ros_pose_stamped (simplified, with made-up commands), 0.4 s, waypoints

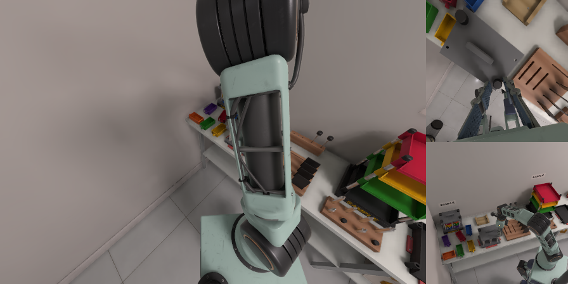R 428 -92 135, -1 0 -100, 8 -100 0, 33. Base. Camera -4 131 646, 63 -3 -78, -6 -100 0
pose: {position: {x: 0.4282, y: -0.0924, z: 0.1352}, orientation: {x: 0.999, y: 0.038, z: -0.005, w: 0.002}}
gripper: {position: 0.0333}
base: {forward: 0.0000, left: 0.0000, turn_left: 0.000}

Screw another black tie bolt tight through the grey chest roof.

pose: {position: {x: 0.4283, y: -0.0928, z: 0.1354}, orientation: {x: 0.868, y: 0.497, z: -0.004, w: 0.003}}
base: {forward: 0.0001, left: 0.0000, turn_left: 0.000}
